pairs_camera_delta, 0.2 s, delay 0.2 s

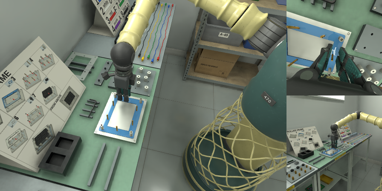R -87 -2 840, -6 63 78, 22 -75 62, 22. Base. Camera 1568, 6 -63 -77

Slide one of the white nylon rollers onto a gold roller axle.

position x=+20 y=-28 z=-15 rotation rx=+0.1 ry=+0.0 rz=+0.0 grip=+9 | base forward=+0 left=+0 turn_left=+0.0
